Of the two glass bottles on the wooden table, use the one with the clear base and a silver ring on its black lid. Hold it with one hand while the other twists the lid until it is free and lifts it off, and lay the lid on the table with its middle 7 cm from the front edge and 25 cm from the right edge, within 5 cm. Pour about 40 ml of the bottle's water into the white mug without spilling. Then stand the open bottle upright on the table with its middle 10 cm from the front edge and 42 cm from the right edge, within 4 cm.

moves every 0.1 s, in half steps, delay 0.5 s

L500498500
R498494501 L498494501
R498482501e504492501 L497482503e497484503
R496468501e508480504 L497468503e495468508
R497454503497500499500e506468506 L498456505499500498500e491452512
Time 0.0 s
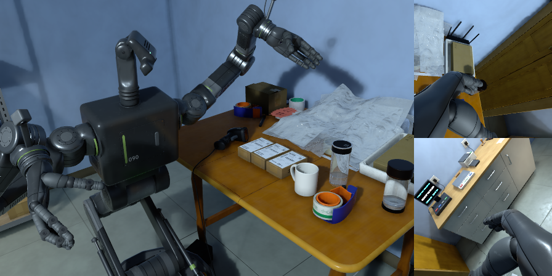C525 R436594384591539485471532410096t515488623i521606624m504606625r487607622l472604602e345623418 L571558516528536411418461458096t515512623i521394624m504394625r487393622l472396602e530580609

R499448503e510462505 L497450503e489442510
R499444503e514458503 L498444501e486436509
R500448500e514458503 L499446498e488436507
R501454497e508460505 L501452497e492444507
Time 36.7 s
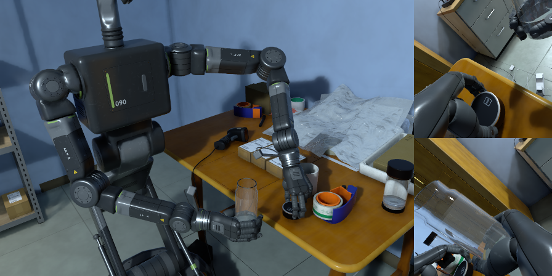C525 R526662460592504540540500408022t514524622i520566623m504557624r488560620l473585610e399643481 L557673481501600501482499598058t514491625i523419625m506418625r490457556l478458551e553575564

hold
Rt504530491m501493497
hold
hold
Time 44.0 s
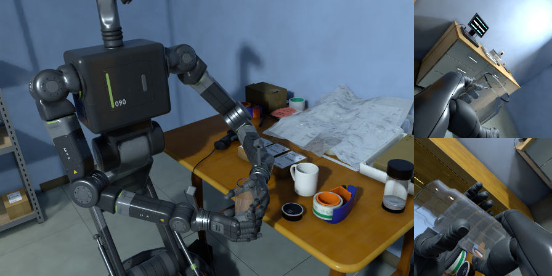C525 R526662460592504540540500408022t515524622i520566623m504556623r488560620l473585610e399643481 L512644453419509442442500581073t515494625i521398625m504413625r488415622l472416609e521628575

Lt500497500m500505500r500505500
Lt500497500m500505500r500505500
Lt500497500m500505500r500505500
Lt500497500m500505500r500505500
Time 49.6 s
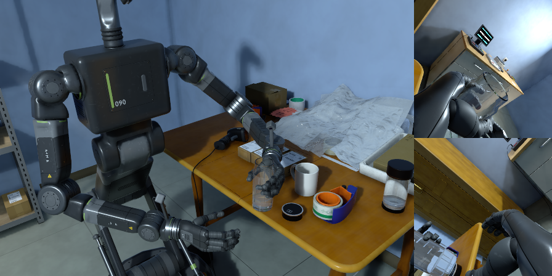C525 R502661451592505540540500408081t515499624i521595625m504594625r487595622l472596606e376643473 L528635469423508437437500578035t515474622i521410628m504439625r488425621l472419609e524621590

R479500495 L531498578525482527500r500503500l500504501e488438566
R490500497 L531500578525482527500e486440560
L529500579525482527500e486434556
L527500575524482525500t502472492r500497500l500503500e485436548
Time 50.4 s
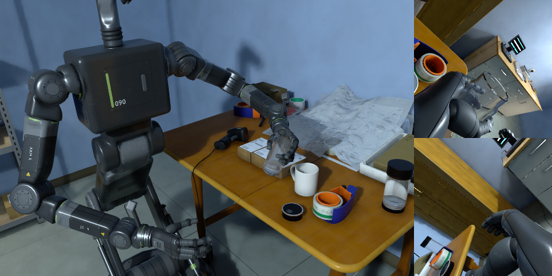C525 R484662447592504540540500408081t515499624i521595625m504594625r487595622l472596607e360639469 L547628500436508424426468559035t515475623i521410628m504439625r488428621l472418609e519602616

L515516512524496532500r500503500e521476494
L513518500525498534500r500497501l500503500e532484482
L511520494524500532500e532494478
L508520493522500532500e535490474
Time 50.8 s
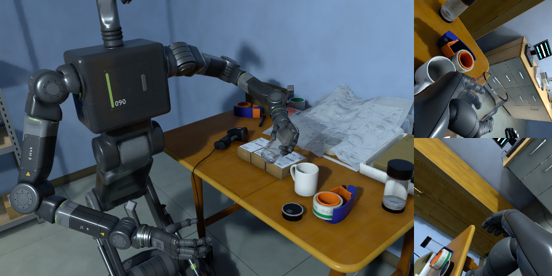C525 R484662447592504540540500408081t515499624i521595625m504594625r487595622l472596607e360639469 L553629515444510418428446543035t515475623i521410628m504439625r488425621l473418609e516591624

L506522494522500532500t501474492m501514494r500500499l500505501e542480470
L504522494522500530500r500502499
L502522495521500529500
L503520497517500524500m501513495r500502500l500504500
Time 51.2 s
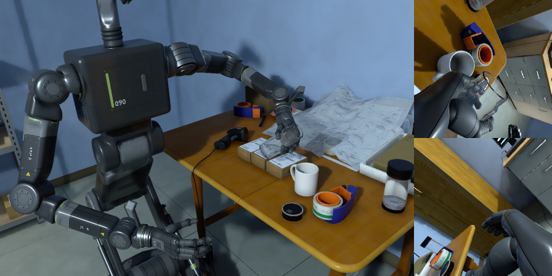C525 R484662447592504540540500408081t515499624i521595625m504594625r487595622l472596607e360639469 L557632519445511417441425530033t515474623i520412627m504438625r488428621l472418609e520586624

L501516497516500520500
L501510497511500513500i501505501r500499500
L499504498507500508500r500497501l500505501
hold
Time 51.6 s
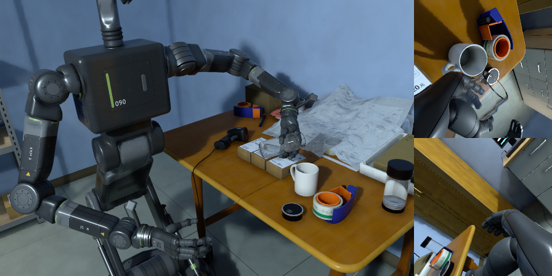C525 R484662447592504540540500408081t515499624i521595625m504594625r487595622l472596607e360639469 L558637518442511419459410517033t516474623i520412627m504439625r488426621l472418609e527583618

L499498498503500501500r500501500
hold
hold
Lm500513496r500499500l500504500
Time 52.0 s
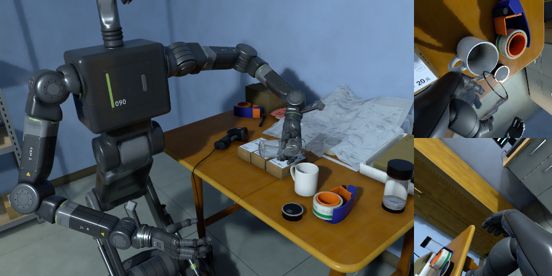C525 R484662447592504540540500408081t515499624i521595625m504594625r487595622l472596607e360639469 L558641518441510420473404508033t516473622i521412627m505439625r488427621l473419609e533578613

hold
R499500498
R501502496 L499498496m500514495r500501500l499505501
hold
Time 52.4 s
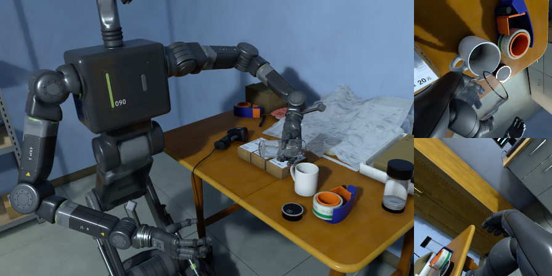C525 R484662447592504540540500408081t515499624i521595625m504594625r487595622l472596607e360639469 L558641518441510420474404507034t516474623i521411628m505439625r488427621l473418609e534577612

hold
Lr500499500
hold
hold
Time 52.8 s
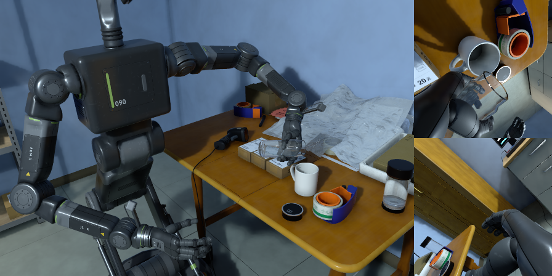C525 R484662447592504540540500408081t515499624i521595625m504594625r487595622l472596607e360639469 L558641518441510420474404507034t516474623i521411628m504438626r488426621l473419608e534577612

Lr500501500l501504500
hold
hold
Lr500499500l500504501
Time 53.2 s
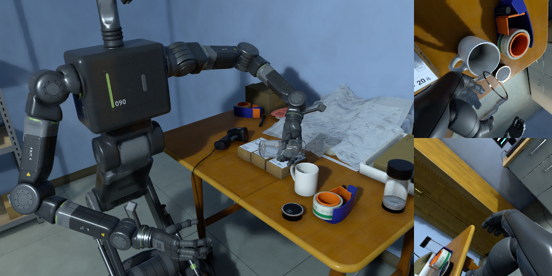C525 R484663446592504540540500408081t515499624i521595625m504594625r487595622l472596607e360639469 L558641517441510420474404507034t516474623i521411627m503438626r488427621l472419609e534577612

hold
hold
Lr500501500
hold
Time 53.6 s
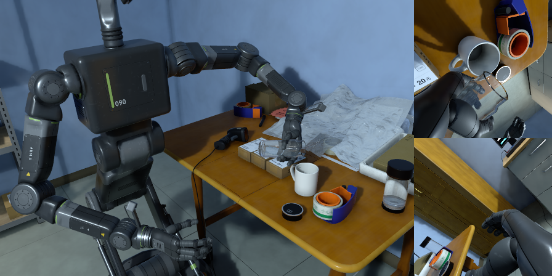C525 R484663446592504540540500408081t515499624i521595625m504594625r487595622l472596607e360639469 L558641518441510420474404507034t516474623i521411627m503438626r488427621l473419609e534577612

hold
Lr500499500l501504500
hold
L499496496503500501500
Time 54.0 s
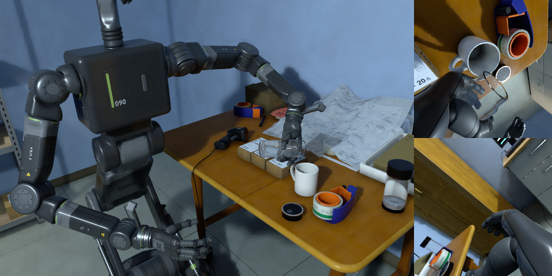C525 R484663446592504540540500408081t515499624i521595625m504594625r487595622l472596607e360639469 L558641518441510420474404507034t516474623i521411627m503438626r488426621l472419609e534577612

L498498494505502507500t500474492m501514494r500501500
L497498492508502510500e517490481
L499500492511502513500e513500483
L499500492514502514500i500507501m501513495r500499500l500504501e512512481
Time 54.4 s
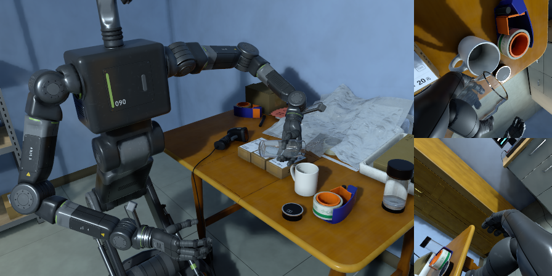C525 R484663446592504540540500408081t515499624i521595625m504594625r487595622l472596607e360639469 L558641518441510420474404507034t516474623i521411627m503438626r488427621l472419609e534577612

L500496494512502515500e509512484
L501494496510502511500
L501494497508500510500r500501500
L501494497507500508500
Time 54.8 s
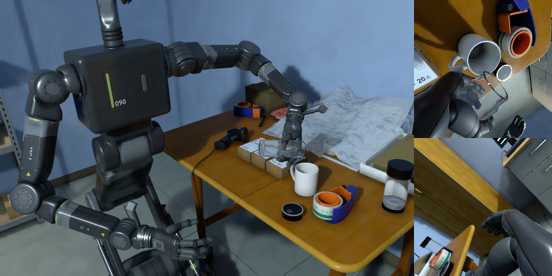C525 R484663446592504540540500408081t515499624i521595625m504594625r487595622l472596607e360639469 L558641517439510421478403505034t516474623i521411627m503439625r488427621l473419609e536576610

L499494498505500507500
L499492496504500505500r500499500l501504500
hold
hold
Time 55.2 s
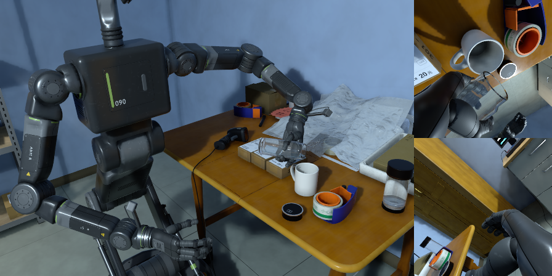C525 R484663446592504540540500408081t515499624i521595625m504594625r487595622l472596607e360639469 L558641516437510423487401498034t516474623i521410628m503439625r488426621l472419609e538578607

Lr500501500
hold
hold
Lr500499500l500504501
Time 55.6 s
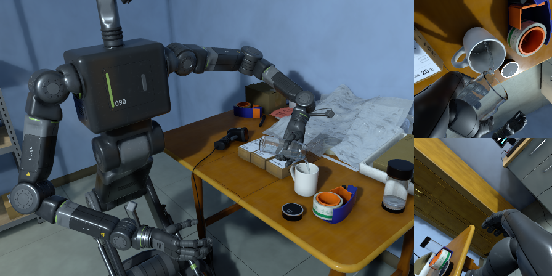C525 R484663446592504540540500408081t515499624i521595625m504594625r487595622l472596607e360639469 L559641516437509423492400495034t516474623i521410628m503439625r488427621l472419609e538580606

hold
hold
hold
Lr500502500l500503500
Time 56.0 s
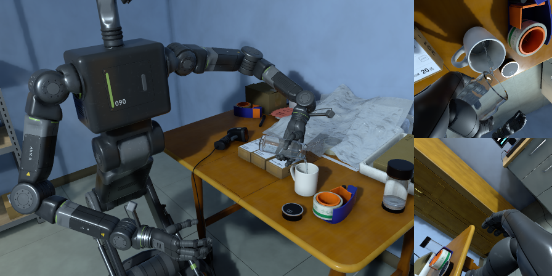C525 R484663446592504540540500408081t515499624i521595625m504594625r487595622l472596607e360639469 L559640516437509423492400495034t516474623i521410628m503439625r488427621l473419609e538580606

hold
Lr500501500l501504500
Lr500497500
hold
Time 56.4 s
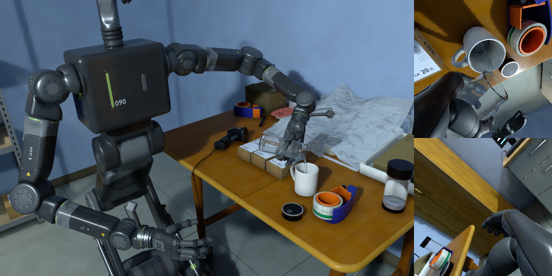C525 R484663446592504540540500408081t515499624i521595625m504594625r487595622l472596607e360639469 L559640516437509423492400495034t516474623i521410628m503439625r488426621l472419609e538580606

hold
Lr500504499l500504501
hold
hold
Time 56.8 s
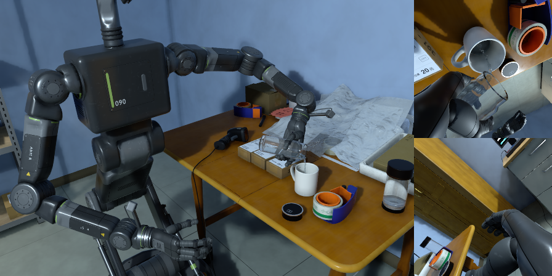C525 R484663446592504540540500408081t515499624i521595625m504594625r487595622l472596607e360639469 L559641516437509423492400495034t516474623i521410628m503439625r488427621l472419609e538580606

Lr500497501
hold
hold
Lt499474492m501512496r500501500l500504500
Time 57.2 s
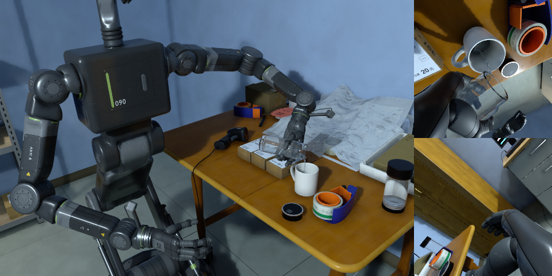C525 R484663446592504540540500408081t515499624i521595625m504594625r487595622l472596607e360639469 L559640516437509423492400495034t516474623i521410628m503439625r488426621l473419609e538580606

L498496501499500496500
L498496501495500493500
L496494501491500486500e498476511
L496492499486500479500m501513495r500498500l500505501e490486519
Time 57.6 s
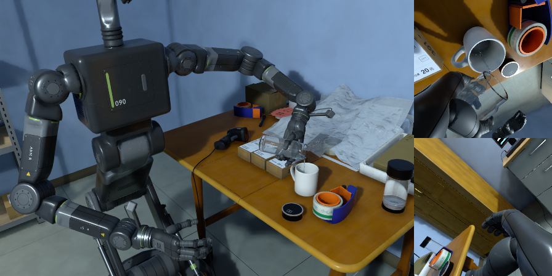C525 R484663446592504540540500408081t515499624i521595625m504594625r487595622l472596607e360639469 L559640516437509423492400495034t516474623i521410628m503439625r488426621l472419609e538580606

L494490500483502472500e472512534
L494486502480500469500r500499500e457540541
L495484504480500467500r500503499l501504500e450548544
L496478501480500467500e453542536
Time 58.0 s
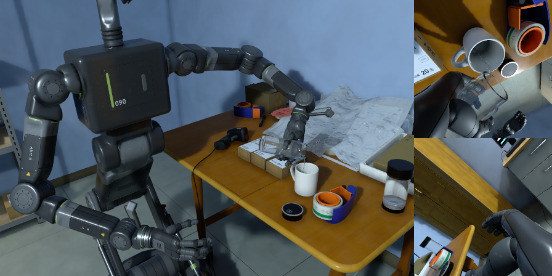C525 R484663446592504540540500408081t515499624i521595625m504594625r487595622l472596607e360639469 L559640516437509423490401496034t515474622i521410628m503438626r488427621l472419609e538578607

L494474502480500467500e451538535
L494470502480498467500t501474492r500499501l500505501e451534530
L492472503480500467500e452536526
L491474503480500467500e451538522
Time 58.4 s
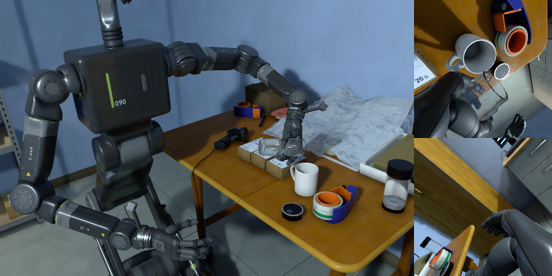C525 R484663446592504540540500408081t515499624i521595625m504594625r487595622l472596607e360639469 L558639516439511422472404508034t515474622i521410628m503439625r488425621l472419609e533581613

L489478504480500469500r500498500l500504501e450538520
L488478502480498469500e449540517
L485482499480496469500r500500499e445540513
L483486495482492468500r500503499l500503500e443538512
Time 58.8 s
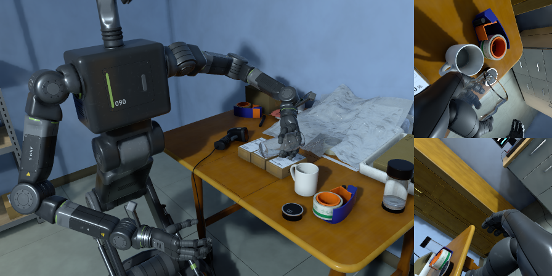C525 R484663446592504540540500408081t515499624i521595625m504594625r487595622l472596607e360639469 L557635517442513420451416522034t515474622i521410628m504439625r488427621l473419608e523589620

L478492491486486467500r500504500e441534513
R499500498 L474498488488482466500e440532511
L472500487488480468500r500497501l500505501e440528509
L472500487487480471500e442526504
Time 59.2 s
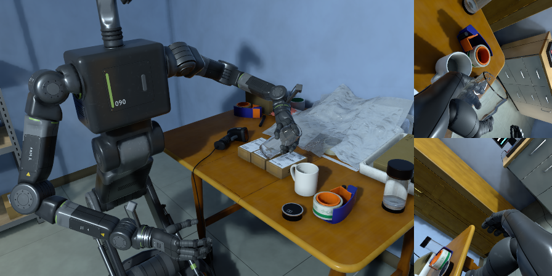C525 R484663446592504540540500408081t515499624i521595625m504594625r487595622l472596607e360639469 L555630518445514418433434533034t515474622i521410628m504439625r488425622l472419609e512597624

L471500485487480469500e441530500
L473500484488480468500r500500499l501503500e439534497
L473504484489480470500r500502499e431546485
L472512487490480472500e416558469
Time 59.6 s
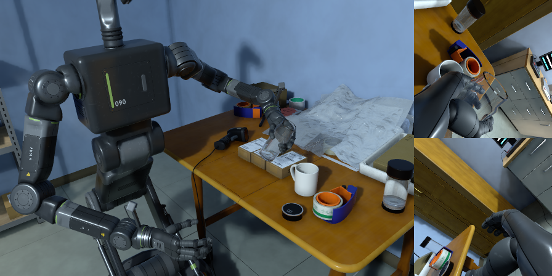C525 R484663447592504540540500408081t515499624i521595625m504594625r487595622l472596607e360639469 L552629517456516412417455533034t515474622i521410628m504439625r488429621l472419609e500604627

L474530486490482474500r500502500l500504501
L474548486492486477500
L476566485494490483500r500499500e378584393
L480572486496492489500r500497501l501503500e400562394
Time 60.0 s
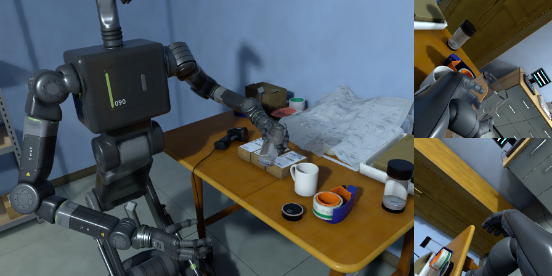C525 R484663447592504540540500408081t515499624i521595625m504594625r487595622l472596607e360639469 L547629514473515405405478523034t515474622i521410628m503439625r488425621l472419609e488611626

L486568490499496492500e433540416
L492556495501498496500r500501500e460524438
L497538497e485510471
L499522498l500504501e499502492
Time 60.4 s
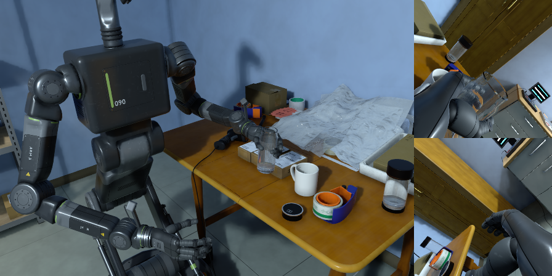C525 R484663447592504540540500408081t515499624i521595625m504594625r487595622l472596607e360639469 L542635512488512401401497512034t515474622i521410628m503439625r488428621l472419609e468626615

L500510500r500499500e503500503
Le504500505
hold
Lm501512496r500501500l501503500
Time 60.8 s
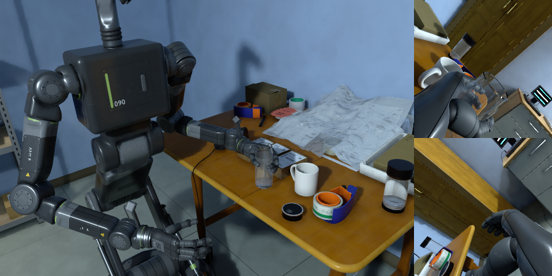C525 R484663446592504540540500408081t515499624i521595625m504594625r487595622l472596607e360639469 L539648510492510401400504508034t515474622i521410628m503439625r488425622l472419609e452635597

hold
hold
Lt501473492r500499500l500504500
L502500499
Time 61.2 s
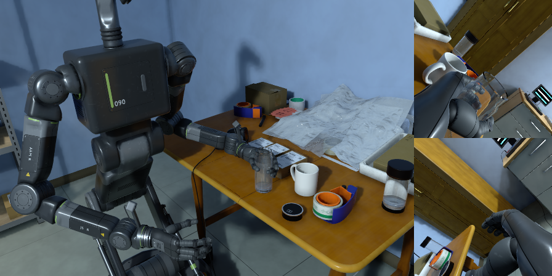C525 R484663447592504540540500408081t515499624i521595625m504594625r487595622l472596607e360639469 L539652510492510401400504508034t515474622i521410628m503439625r488426621l472419609e451636596

hold
Lr500501500l500504501
hold
L501498497
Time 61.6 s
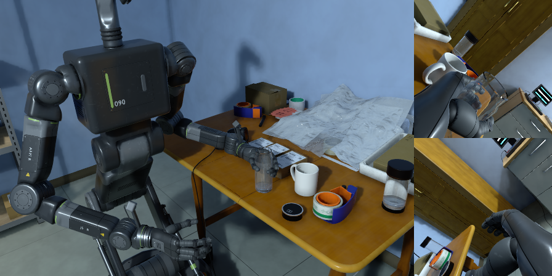C525 R484663446592504540540500408081t515499624i521595625m504594625r487595622l472596607e360639469 L539652510492510401400504508034t515474622i521410628m504438626r488427621l473419609e452636596

Lr500499500
L501500497
L501504497499500498500
L501508497t500473492r500501500l501503500
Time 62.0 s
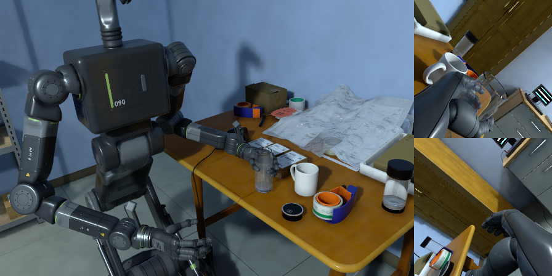C525 R484663446592504540540500408081t515499624i521595625m504594625r487595622l472596607e360639469 L539652510492510401400504508034t515474623i521410628m504439626r488426621l472419609e452636596

L501510497
L499510498
L499510498r500499500l500504501
L499498498
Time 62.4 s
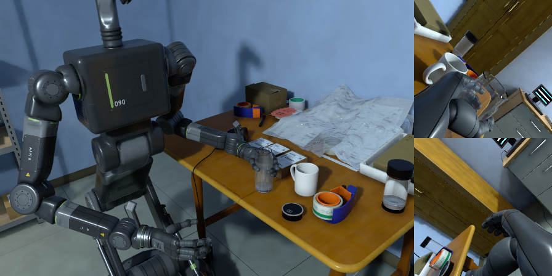C525 R484663446592504540540500408081t515499624i521595625m504594625r487595622l472596607e360639469 L539652510492510401400504508034t516474623i521410628m504439626r488426621l472419609e452636596

hold
Lr500501500l500503500
L502498499
hold
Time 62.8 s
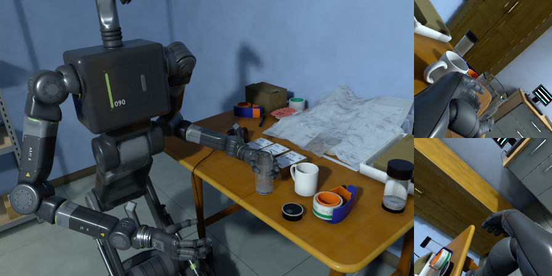C525 R484663446592504540540500408081t515499624i521595625m504594625r487595622l472596607e360639469 L539654510492509401400505508034t516474623i521410628m504439626r488427621l473419609e451637593

Lr500499500l501504500
L499500498500500500500t500477494i500506501m501511496l501503500
Lt500490498i500502500m500505498l500501500
Lt500501500i500500501m500499500r500501500l499499500
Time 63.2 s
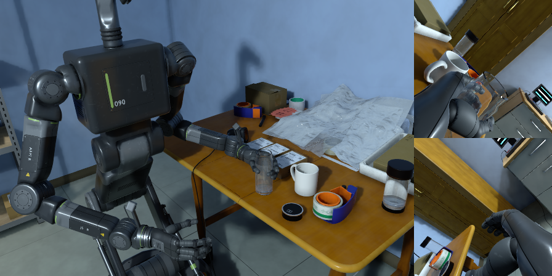C525 R484663446592504540540500408081t515499624i521595625m504594625r487595622l472596607e360639469 L539654510492510401400505508034t516474623i521410628m504439626r488426621l472419609e451637593

Li500499500r500499500l499498500
Lt500500499i500499500m500498500r500498500l500498500
Lt500499500m500498500r500497500l500497500
Lt500503501i500497500m500495500r500495500l500495500
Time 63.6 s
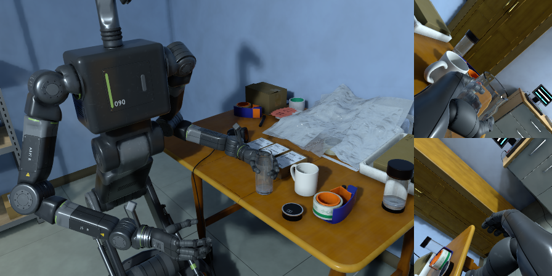C525 R484663446592504540540500408081t515499624i521595625m504594625r487595622l472596607e360639469 L539654510492509401400505508035t516474623i521410628m504439626r488426621l473420609e451637593

Lt500516501i500492498m500485499r500487500l500492500
Lt500525501i500489497m500478500r500483500l501491499
Lt500522500i500489496m500475500r500485500l501493498
Lt500510500i500494498m500482500l500495498
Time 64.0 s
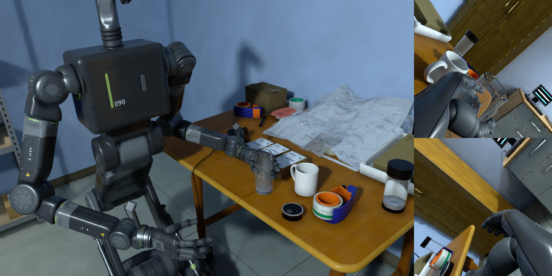C525 R484663446592504540540500408081t515499624i521595625m504594625r487595622l472596607e360639469 L539654510492509401400505508041t516478623i521407627m504437626r488425621l472418608e451637593

Lt499501500i500499500l500496498
Lr500499500l499496498
L501496504i500501500
L502494512e502492518
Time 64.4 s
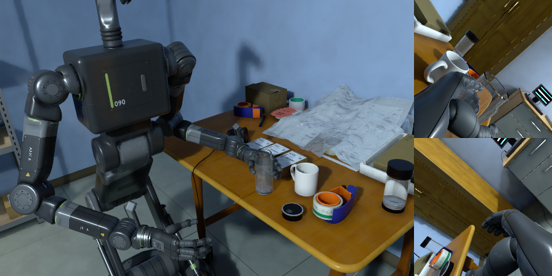C525 R484663446592504540540500408081t515499624i521595625m504594625r487595622l472596607e360639469 L539654510492510401400505508069t516493624i521398625m504421625r488412622l472408608e451637593

L503490526e506486534
L504486539l500499499e501482538
L505480554e496478536
L505474560e491476535
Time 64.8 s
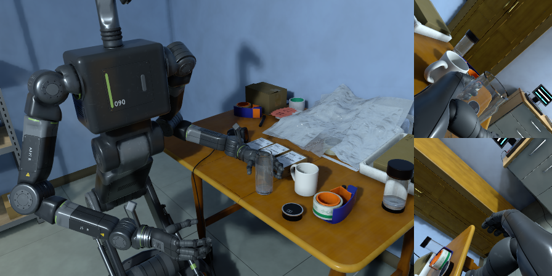C525 R484663446592504540540500408081t515499624i521595625m504594625r487595622l472596607e360639469 L539654510492510401400505508089t515503624i521394624m504404626r488404621l473403606e451637593

L506464564e491472539
L505452562l499497499e493470545
L504436558e495462551
L505426554
